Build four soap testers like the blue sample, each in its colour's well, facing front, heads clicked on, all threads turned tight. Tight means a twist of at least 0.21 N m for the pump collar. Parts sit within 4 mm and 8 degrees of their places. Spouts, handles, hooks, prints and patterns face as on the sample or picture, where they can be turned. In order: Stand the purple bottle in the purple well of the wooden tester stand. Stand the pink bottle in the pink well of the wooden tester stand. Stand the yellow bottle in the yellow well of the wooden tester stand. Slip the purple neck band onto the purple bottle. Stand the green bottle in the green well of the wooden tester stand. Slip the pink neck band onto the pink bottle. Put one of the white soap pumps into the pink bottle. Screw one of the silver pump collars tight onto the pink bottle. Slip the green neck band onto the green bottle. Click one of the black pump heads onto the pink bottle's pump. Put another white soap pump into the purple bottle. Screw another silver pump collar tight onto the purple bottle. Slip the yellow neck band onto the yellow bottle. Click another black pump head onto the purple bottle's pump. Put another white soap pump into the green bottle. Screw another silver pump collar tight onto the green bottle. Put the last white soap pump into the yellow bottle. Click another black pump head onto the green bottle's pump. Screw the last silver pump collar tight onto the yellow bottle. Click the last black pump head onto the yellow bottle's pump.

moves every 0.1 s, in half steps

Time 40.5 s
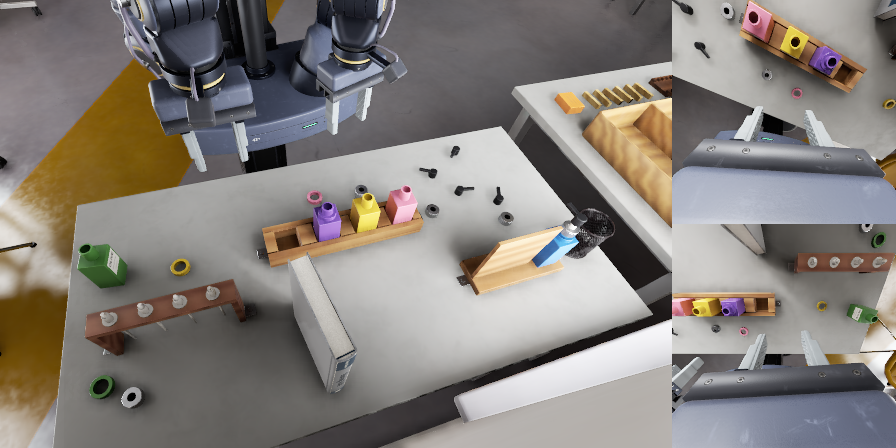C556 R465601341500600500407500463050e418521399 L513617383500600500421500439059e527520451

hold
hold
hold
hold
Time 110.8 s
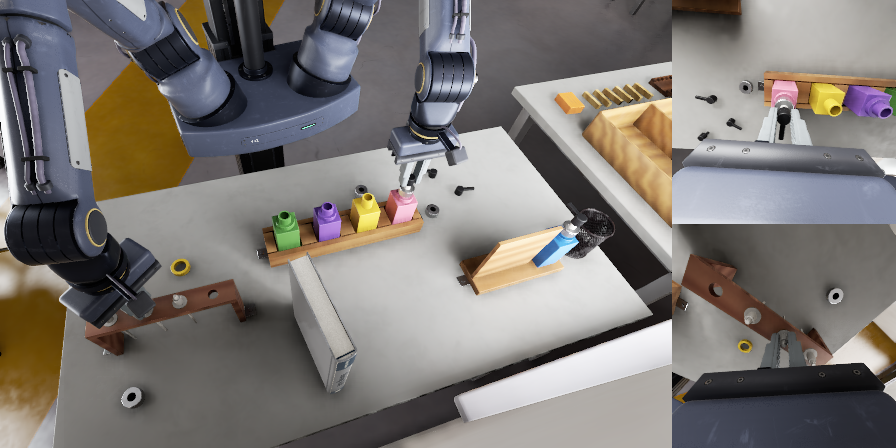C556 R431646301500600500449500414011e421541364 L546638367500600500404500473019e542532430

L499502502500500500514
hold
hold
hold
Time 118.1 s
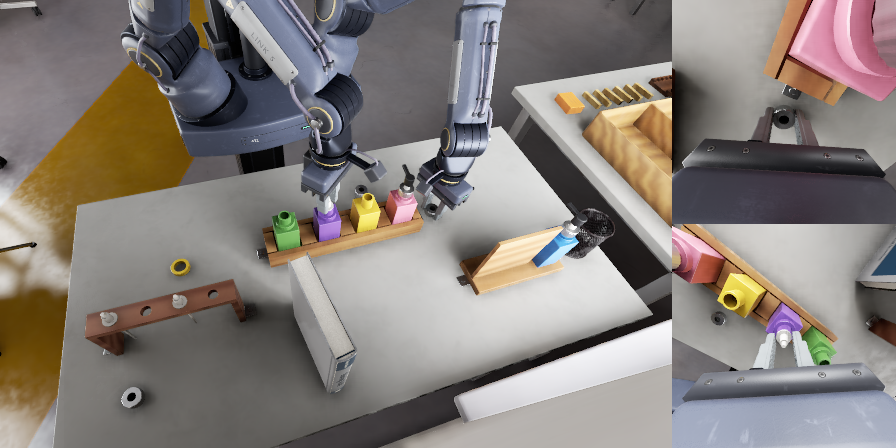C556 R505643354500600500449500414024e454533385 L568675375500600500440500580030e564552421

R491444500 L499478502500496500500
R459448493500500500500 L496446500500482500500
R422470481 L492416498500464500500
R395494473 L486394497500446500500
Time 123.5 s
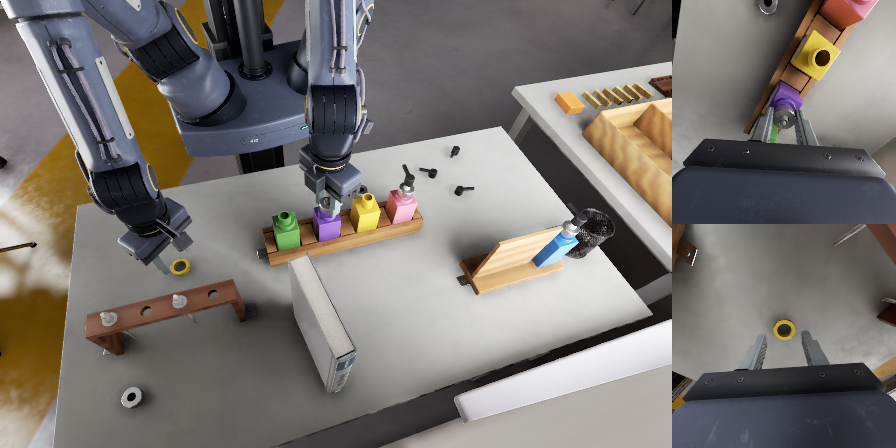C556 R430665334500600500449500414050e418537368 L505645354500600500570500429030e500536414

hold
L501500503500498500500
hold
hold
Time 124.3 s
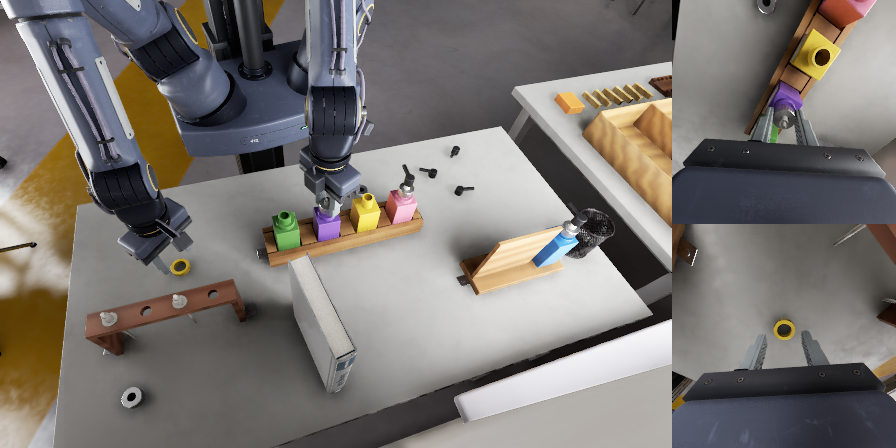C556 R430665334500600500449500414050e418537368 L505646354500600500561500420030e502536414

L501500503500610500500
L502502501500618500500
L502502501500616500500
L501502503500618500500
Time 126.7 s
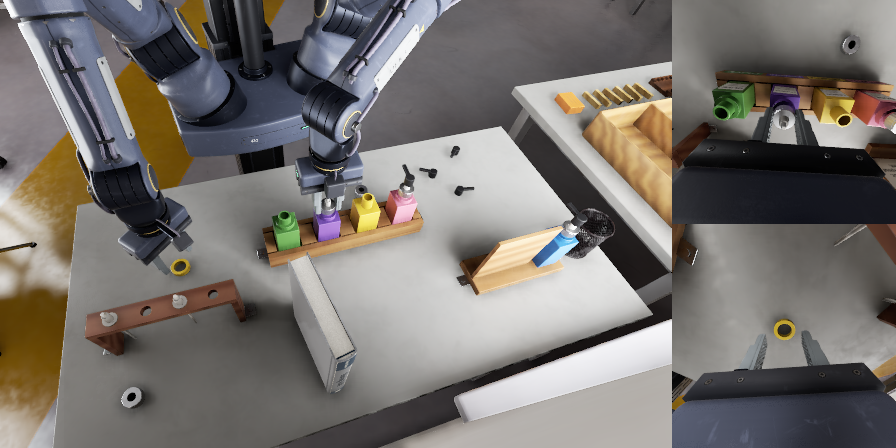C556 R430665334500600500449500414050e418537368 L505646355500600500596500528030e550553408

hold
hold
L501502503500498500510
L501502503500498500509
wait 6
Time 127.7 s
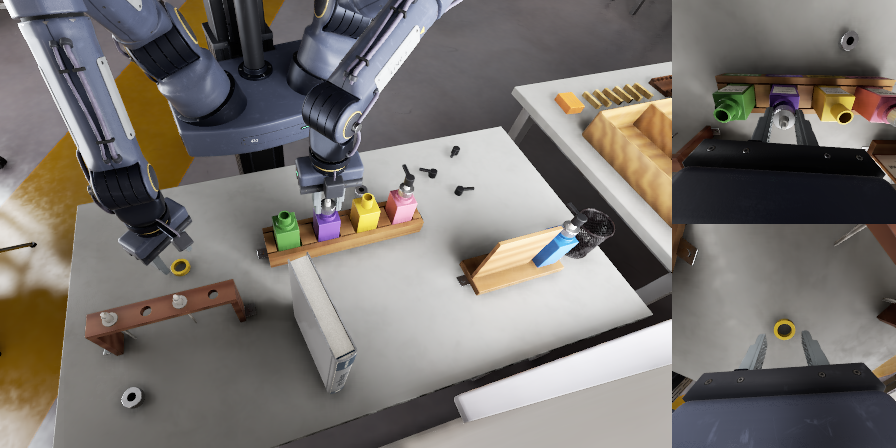C556 R430665334500600500449500414050e418537368 L505646354500600500597500523030e550553408

hold
hold
L499498502500492500500
L499496502500450500500
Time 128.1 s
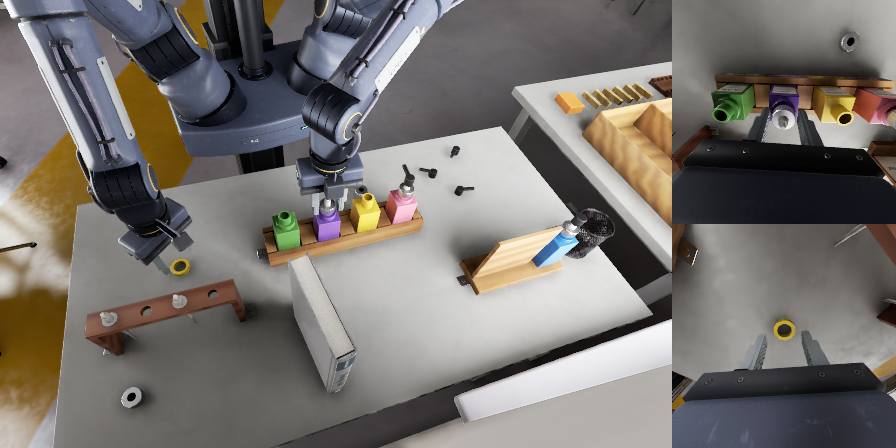C556 R430665334500600500449500414050e418537368 L505646354500600501597500525039e550553408

L499492502498406499500
L501494503498386499500
L501498503500382500500
L501498503500382500500
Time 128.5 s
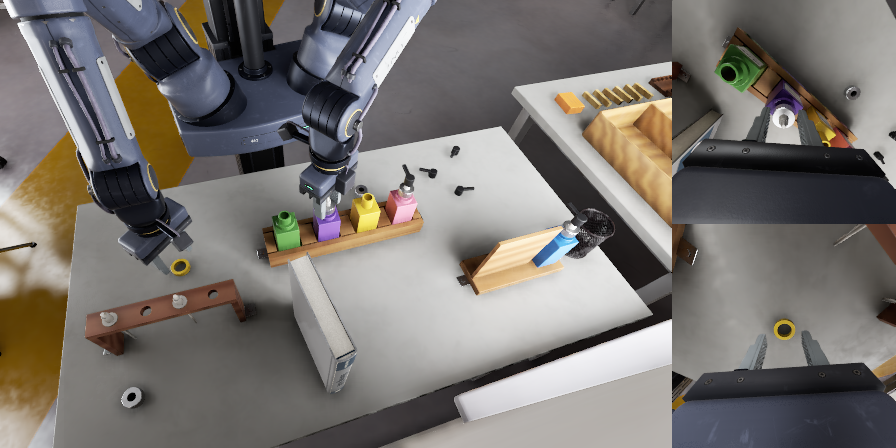C556 R430665334500600500449500414050e418537368 L505646354500600500560500580039e545548410

L499498502500382500500e476484503
L501498503500384500500
L502498501500380500500
L499498502500384500500
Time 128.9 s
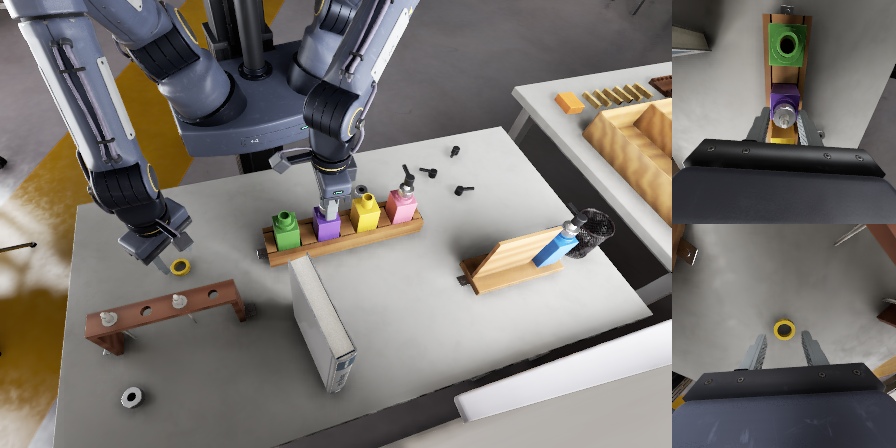C556 R430665334500600500449500414050e418537368 L505646354500600500476500597039e538543411

L499500502500382500500
L501500503500384500500
L501498503500382500500
L501498503500382500500
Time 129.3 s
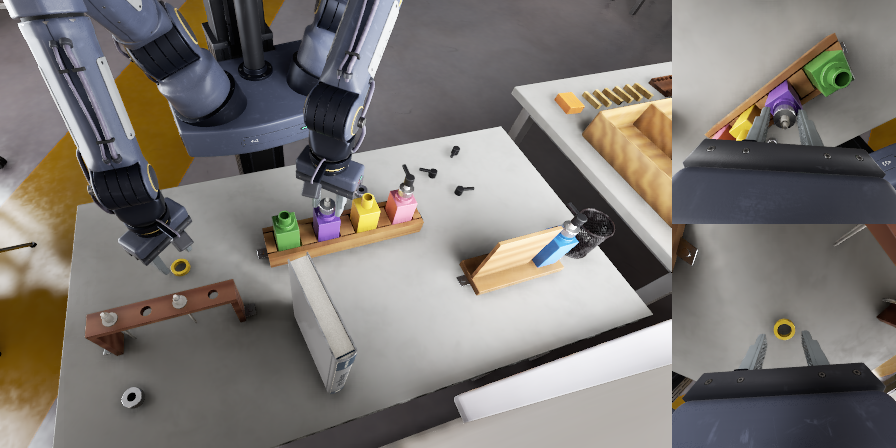C556 R430665334500600500449500414050e418537368 L505646354500600500405500531039e530540412

L501498503500384500500
L501498503500384500500
L501500503500384500500
L499500502500384500500
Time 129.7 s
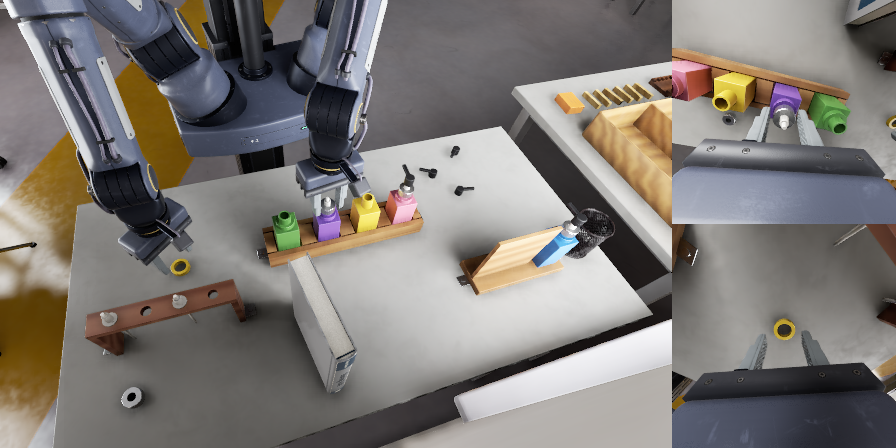C556 R430665334500600500449500414050e418537368 L505646354500600500415500447039e522537413

L501500503500382500500
L501498503500384500500
L501498503500384500500
L499498502500380500500
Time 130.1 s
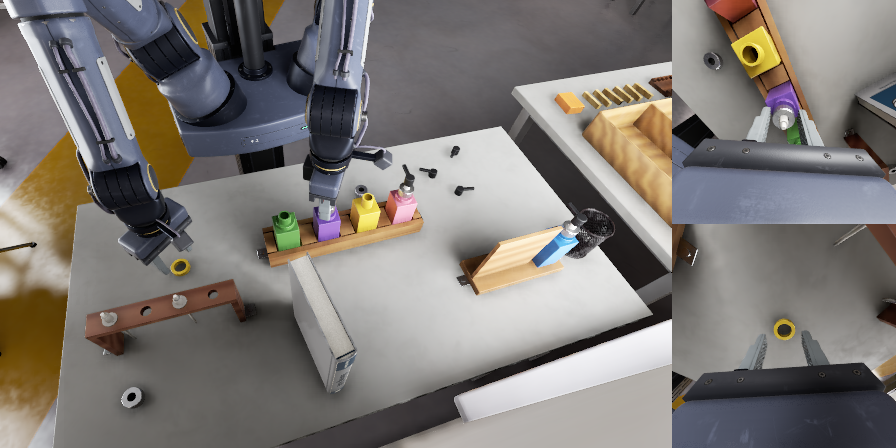C556 R430665334500600500449500414050e418537368 L505646354500600500489500401039e512536413

L501498503500384500500
L501498503500382500500
L501500503500390500485
L501500503500434500500
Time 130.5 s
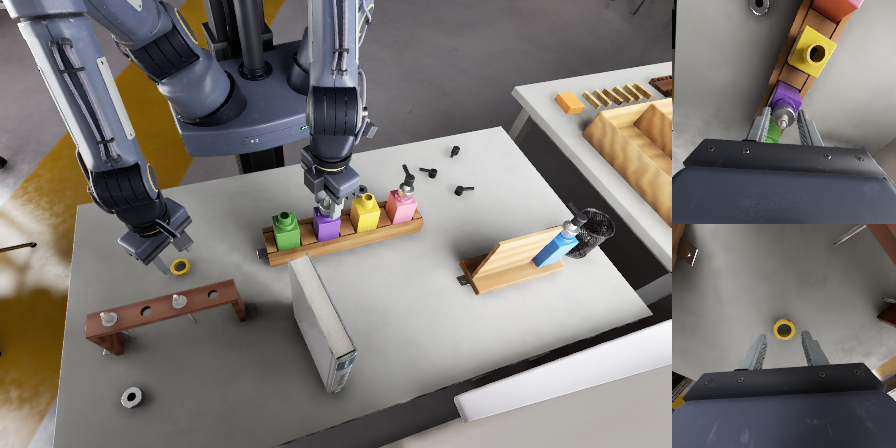C556 R430665334500600500449500414050e418537368 L505646354500600500568500427039e501536414

hold
hold
L501500503500500500500
hold
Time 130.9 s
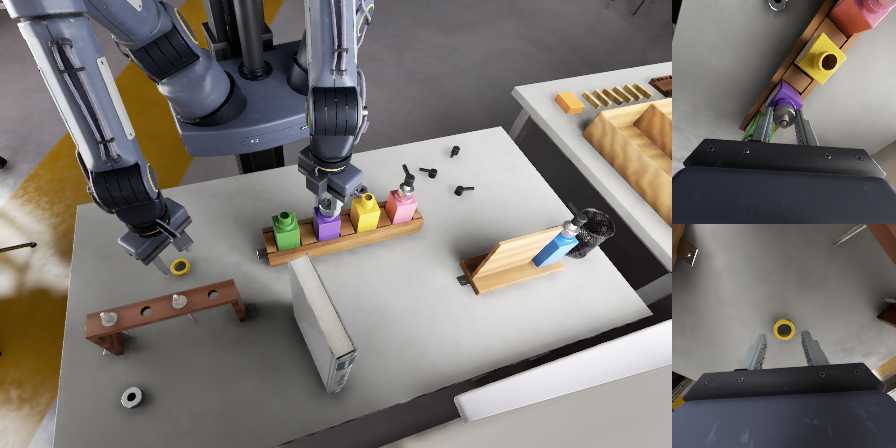C556 R430665334500600500449500414050e418537368 L505646354499600500575500434031e500536414

L501500503500508500500
L501500503500550500490
L501500503500594500500
L501502503500614500500
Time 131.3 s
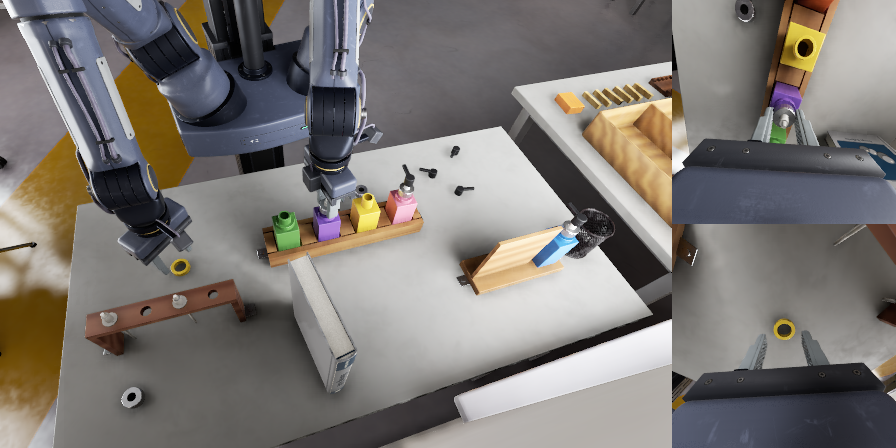C556 R430665334500600500449500414050e418537368 L505646354500600500537500407031e504536414

L501502503500616500500
L501502503500618500500
L501504503500618500500
L501504503500618500500
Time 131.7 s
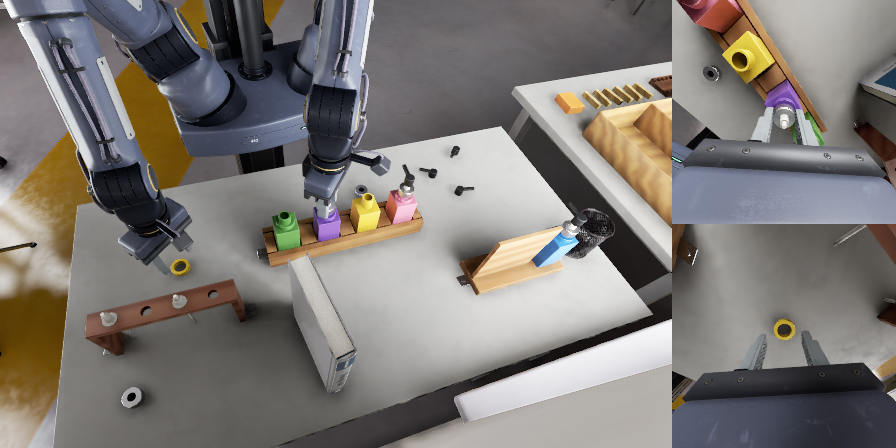C556 R430665334500600500449500414050e418537368 L505646354500600500451500413030e514536413

L502504501500618500500
L502504501500616500500e552512491
L502506501500616500500
L502506501500618500500
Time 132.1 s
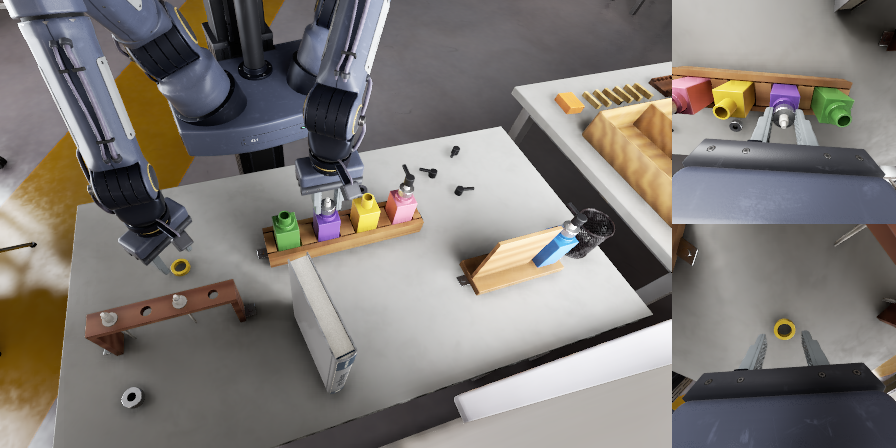C556 R430665334500600500449500414050e419537368 L505646354500600501401500483030e525538412

L501506503500618500500
L501506503498616499500
L501506503497618501500
L502506501500616500500
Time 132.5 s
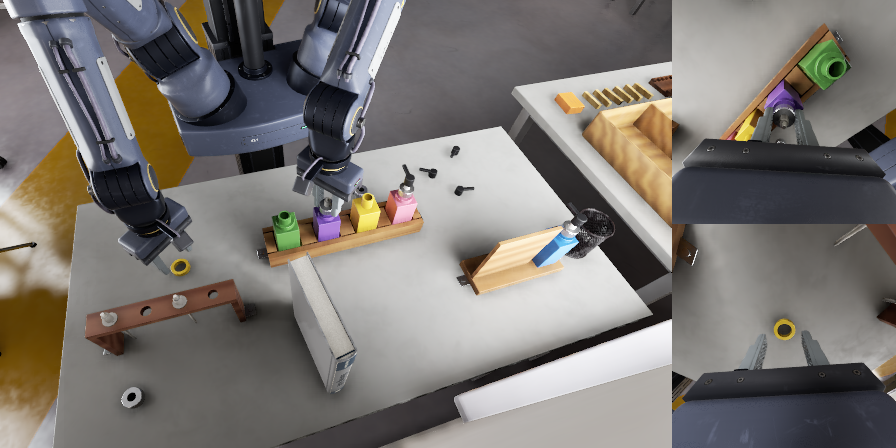C556 R430665334500600500449500414050e419537368 L505646354500600500424500565030e533541411

L502506501500620500500
L501506503500618500500
L501506503500616500500
L501506503500618500500
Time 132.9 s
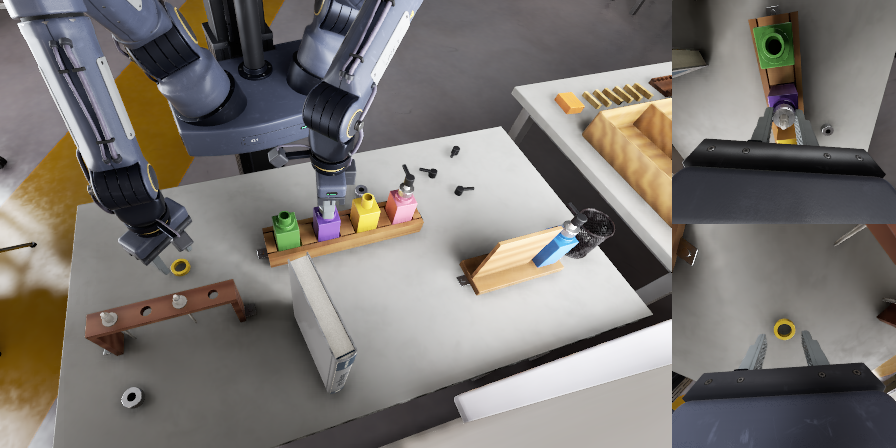C556 R430665334500600500449500414050e419537368 L505646354500600500493500600030e541545410

L501506503500616500500
L501506503500618500500
L501506503500618500500
L501506503500616500500
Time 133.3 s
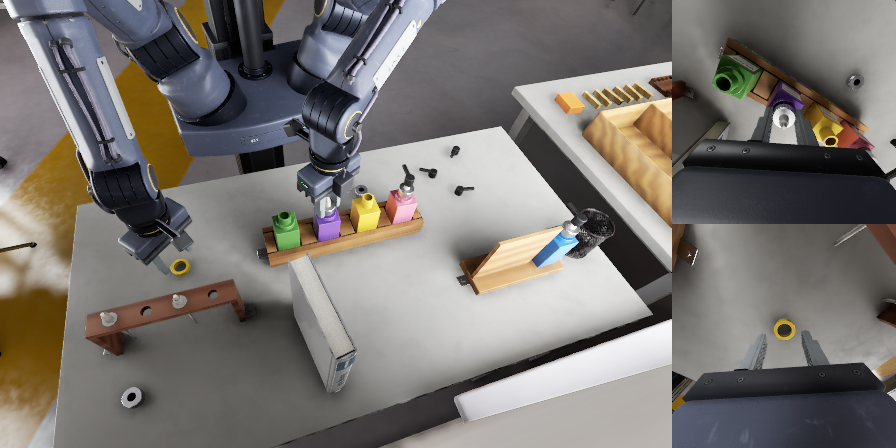C556 R430665334500600500449500414050e419537368 L505646354500600500579500561030e547550409

L501506503500610500500
L501504503500570500500
hold
hold
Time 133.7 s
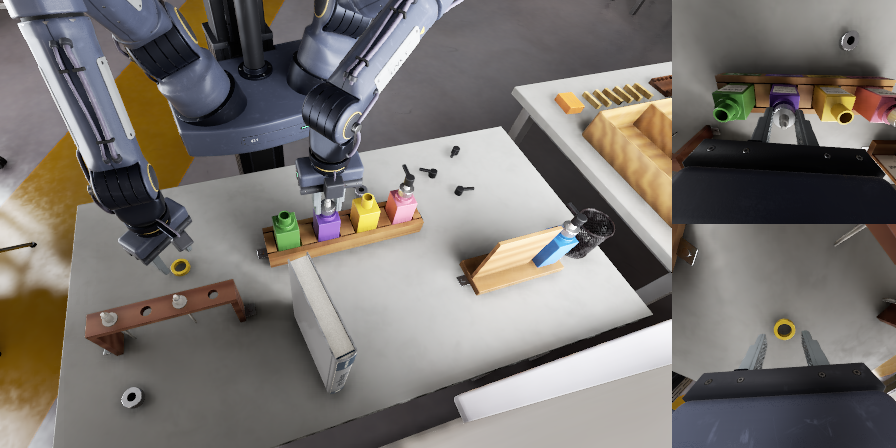C556 R430665334500600500449500414050e419537368 L505646354500600500597500523030e551553408

hold
L501504503500500500510
L501504503500500500508
hold
hold
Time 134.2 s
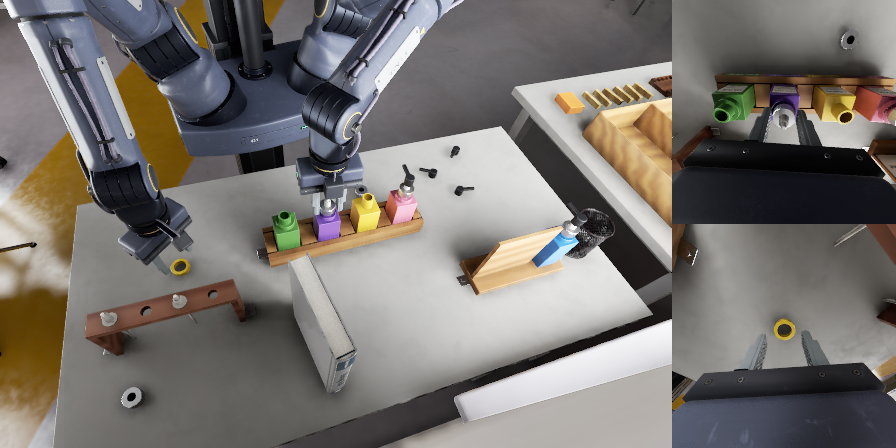C556 R430665334500600500449500414050e419537368 L505647354500600500597500523040e551553408

hold
hold
R499506502 L501498503500472500500
R499520502 L499496502500426500500
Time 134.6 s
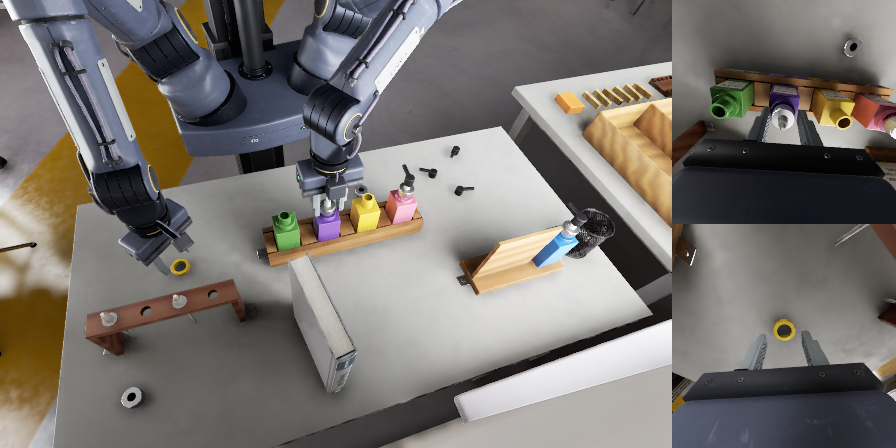C556 R430667334500600500449500414050e419537368 L505647354500600500592500538038e550553408

R499530502 L499494502500394500500e479480505
R499536502 L501494503500384500500
R499532502 L501498503500382500500
R501520503 L499498502500380500500
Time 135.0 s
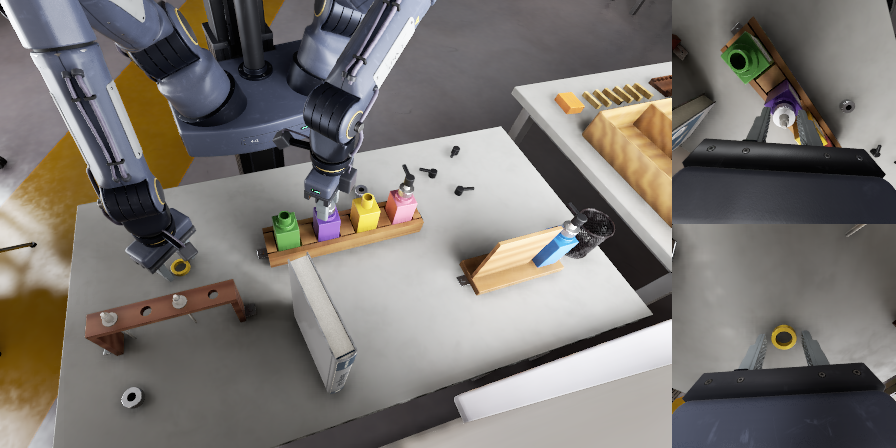C556 R430674334500600500449500414050e420542362 L505646354500600500531500595038e545548409

R501510503500500500480 L499498502500380500500
L501498503500382500500
L501498503500382500500
L501500503500380500500
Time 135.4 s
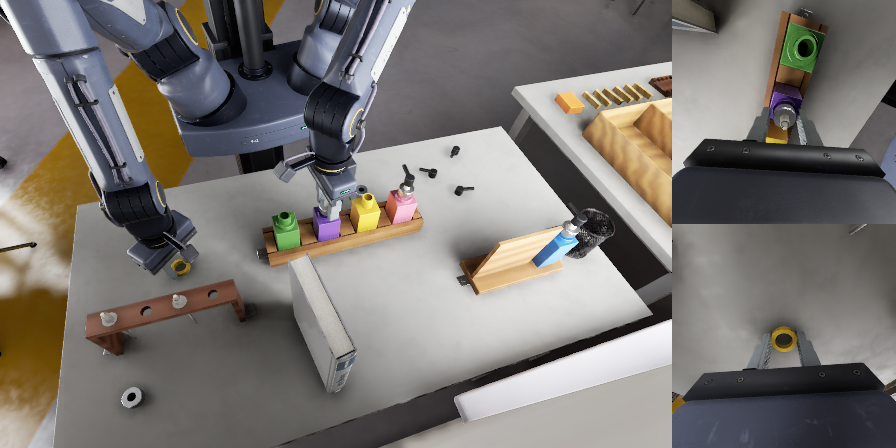C556 R430675334500600500449500414035e421543361 L505646354499600500445500584038e537543411

L501500503501382498500
L501498503500382500500
R499498502500500500492 L499498502500380500500
L501498503500382500500
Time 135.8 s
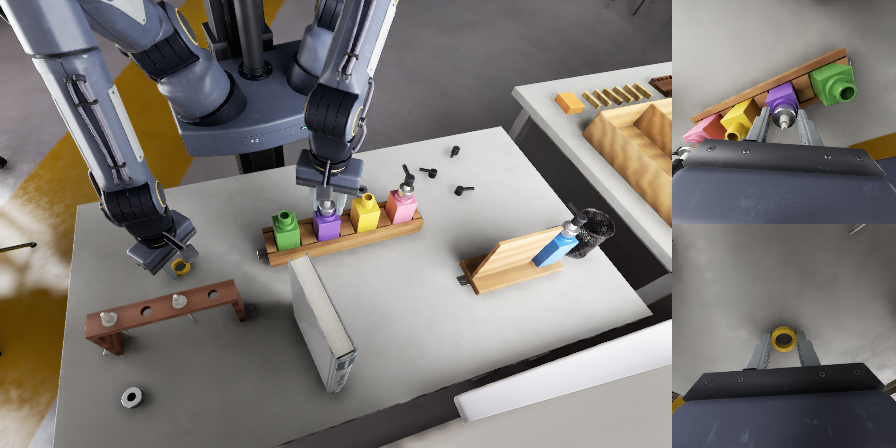C556 R430675334500600500449500414035e421543361 L505646354500600500400500509038e529539412

L501500503500384500500
L501498503500384500500e466492501
L501498503500384500500
L501500503500384500500
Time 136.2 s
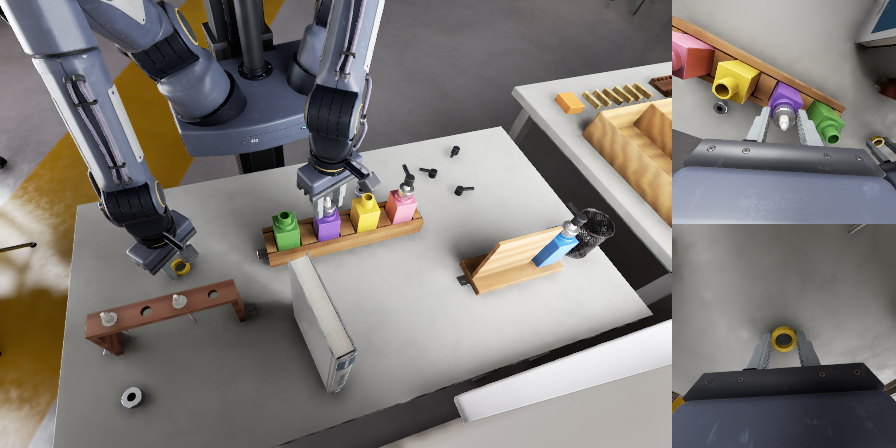C556 R430675334500600500449500414035e421543361 L505646354500600500422500437038e521537412

L499500502500384500500
L499498502500382500500
L501498503500384500500
L501500503500384500500
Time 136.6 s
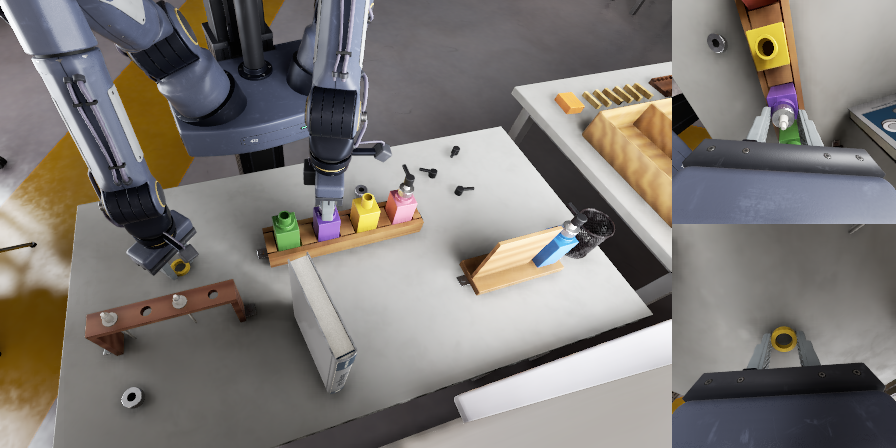C556 R430675334500600500449500414035e421543361 L505646354500600500500500400038e511536413

L501500503500384500500
L501498503500382500500
L501498503500410500486
L501498503500458500500
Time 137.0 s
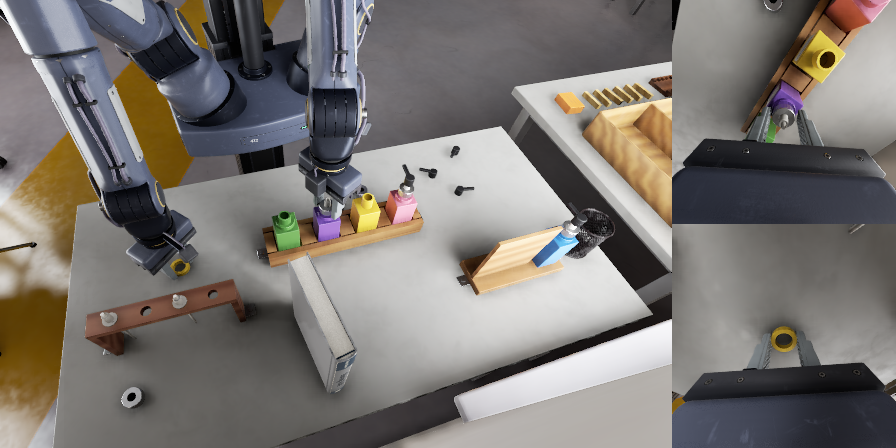C556 R430675334500600500449500414035e421543361 L505646354500600500575500433038e501536414

hold
hold
L501500503498500499500
hold
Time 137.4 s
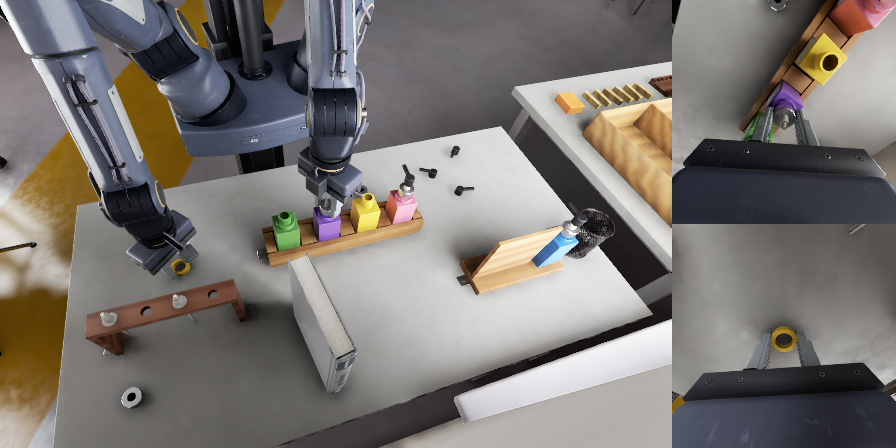C556 R430675334500600500449500414035e421543361 L505646354500600500575500434031e500536414

L501500503500526500500
L501500503500574500500
L501500503500608500490
L501502503500620500500
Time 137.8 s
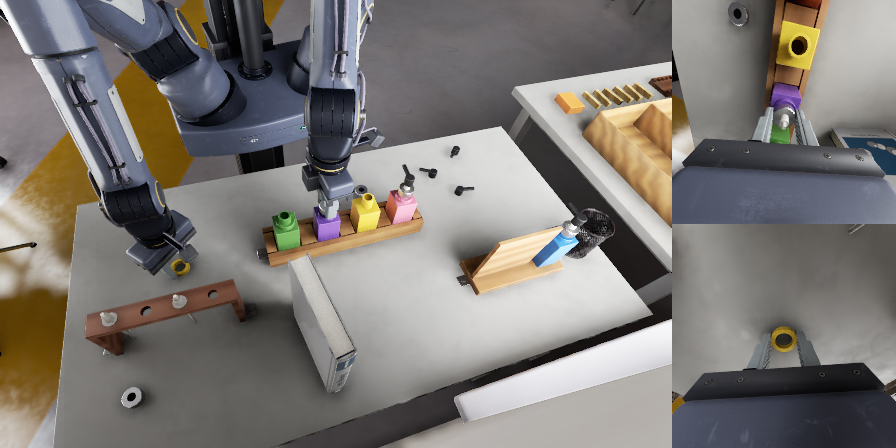C556 R430675334500600500449500414035e421543361 L505646354500600500528500404031e505536413

L504502502500622500500
L502502501500620500500
L501502503500618500500
L501502503500620500500e555510494
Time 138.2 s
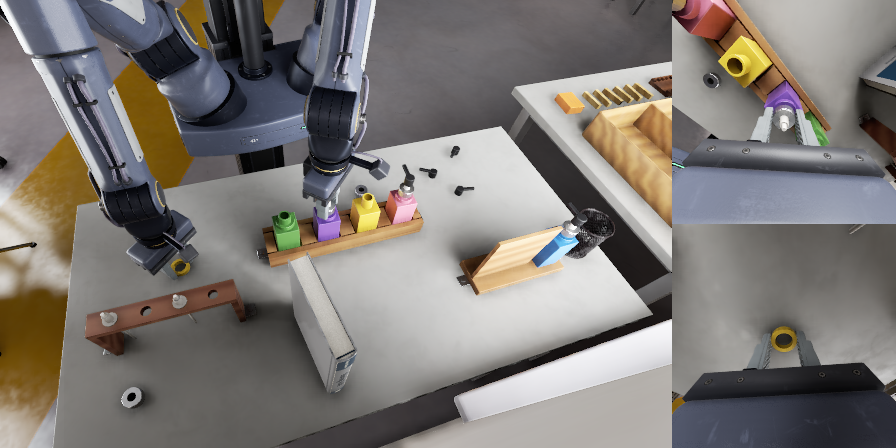C556 R430675334500600500449500414035e421543361 L505647354500600500444500417031e515536413

R501498503 L499504502500624500500
L501504503500624500500
L501504503500624500500
L500502504502622501500
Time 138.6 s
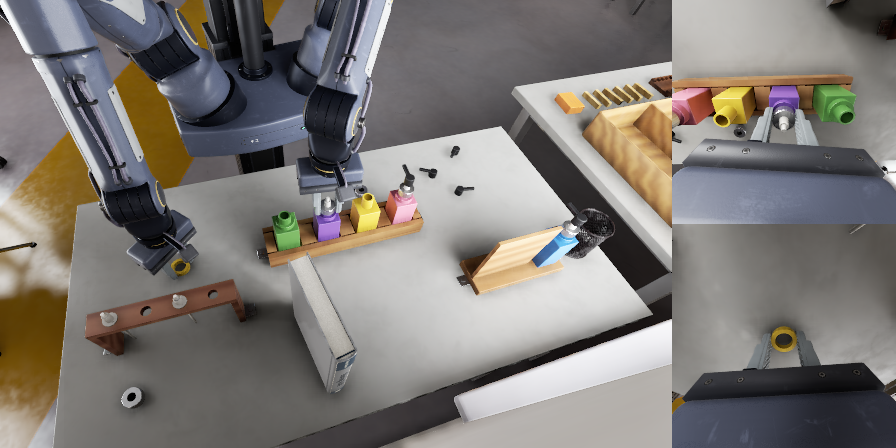C556 R430675334500600500449500414035e421543361 L505647354500600500400500491031e526538412

L500502504502620501500
L501502503500624500500
L503502504500620500500
L503502504500624500500
